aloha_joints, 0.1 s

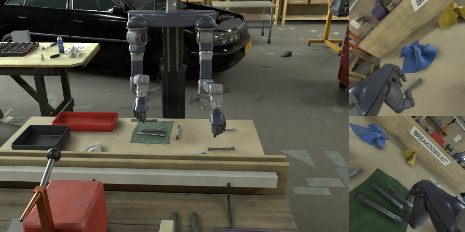R joints 38 3 -53 106 -8 -73 18, 459 -135 898, 0 0 -100, 100 -3 0, 3, tips 18 33 107, 18 58 108, 6 45 63, -10 43 56, -22 42 51. L joints 3 26 5 77 0 -66 -3, 593 250 893, -1 0 -100, -100 -8 1, 13, tips 18 -27 106, 17 -67 107, 6 -43 75, -10 -40 66, -22 -39 59. Torso joints 674. Base. Camera 2168 138 1744, -90 -5 -43, -5 100 -1
[0.055, 0.453, 0.087, 1.346, 0.001, -1.160, -0.060, 0.14, 0.018, -0.027, 0.106, 0.017, -0.067, 0.107, 0.006, -0.043, 0.075, -0.010, -0.040, 0.066, -0.022, -0.039, 0.059, 0.660, 0.060, -0.929, 1.850, -0.142, -1.267, 0.310, 0.04, 0.018, 0.033, 0.107, 0.018, 0.058, 0.108, 0.006, 0.045, 0.063, -0.010, 0.043, 0.056, -0.022, 0.042, 0.051, 0.674, 0.000, 0.000, 0.000]

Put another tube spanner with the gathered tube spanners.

[0.107, 0.492, 0.103, 1.240, 0.025, -1.089, -0.127, 0.14, 0.018, -0.027, 0.106, 0.017, -0.067, 0.107, 0.006, -0.043, 0.075, -0.010, -0.040, 0.067, -0.021, -0.039, 0.059, 0.592, 0.056, -0.969, 1.792, -0.225, -1.237, 0.453, 0.00, 0.018, 0.039, 0.104, 0.019, 0.051, 0.104, 0.006, 0.044, 0.063, -0.010, 0.042, 0.056, -0.021, 0.041, 0.052, 0.674, 0.000, 0.000, 0.000]
